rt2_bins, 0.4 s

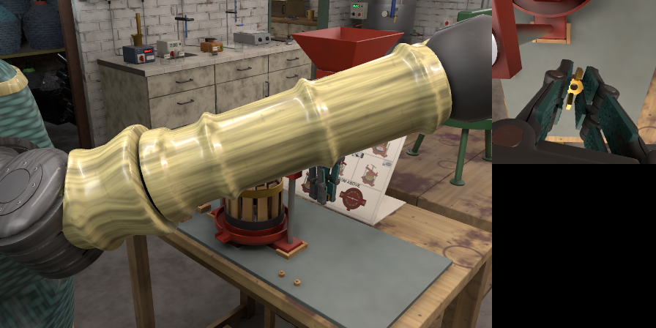R 694 -316 172, 0 0 -100, 90 -44 0, 15. Base. Camera -211 -692 652, 77 50 -39, 54 -84 0

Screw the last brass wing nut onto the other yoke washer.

0 133 163 194 128 128 82 255 128 128 128
